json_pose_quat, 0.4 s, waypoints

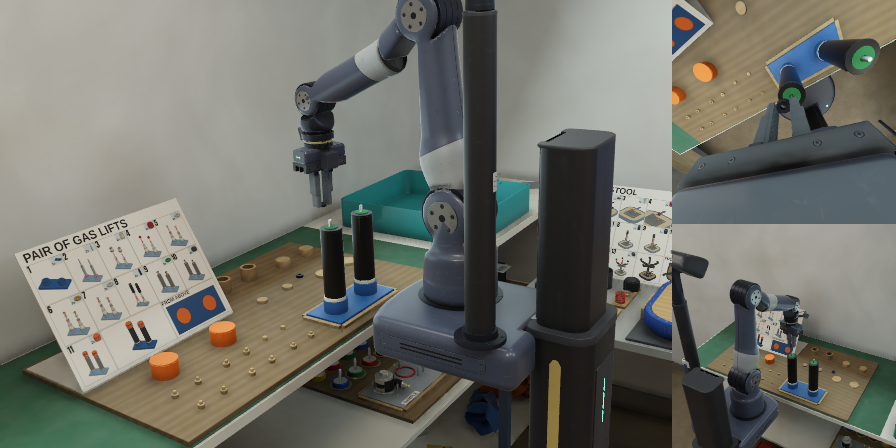R 411 -25 1108, 0 0 -100, -22 -97 0, 19. Base. Camera -616 1249 1589, 58 -75 -31, -80 -60 -6
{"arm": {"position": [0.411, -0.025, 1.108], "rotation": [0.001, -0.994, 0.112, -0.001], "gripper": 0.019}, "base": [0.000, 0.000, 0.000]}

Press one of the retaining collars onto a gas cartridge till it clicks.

{"arm": {"position": [0.398, -0.034, 1.104], "rotation": [-0.003, -0.992, 0.123, -0.001], "gripper": 0.000}}
